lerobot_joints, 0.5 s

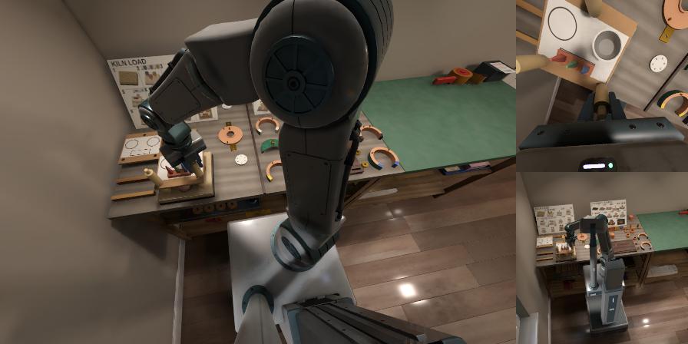R joints -28 10 22 118 -5 54 22, 332 293 1012, 0 -1 -100, 50 -86 1, 25. Torso joints 497. Base. Camera -9 139 1493, 51 -9 -86, -17 -99 0
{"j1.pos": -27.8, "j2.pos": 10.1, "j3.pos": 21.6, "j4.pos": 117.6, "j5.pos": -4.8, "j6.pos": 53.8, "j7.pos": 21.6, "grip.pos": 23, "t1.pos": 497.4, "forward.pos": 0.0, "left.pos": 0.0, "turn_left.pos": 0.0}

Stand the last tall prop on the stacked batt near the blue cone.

{"j1.pos": -28.8, "j2.pos": 11.2, "j3.pos": 21.9, "j4.pos": 117.3, "j5.pos": -5.3, "j6.pos": 52.9, "j7.pos": 23.2, "grip.pos": 15, "t1.pos": 497.4, "forward.pos": 0.0, "left.pos": 0.0, "turn_left.pos": 0.0}
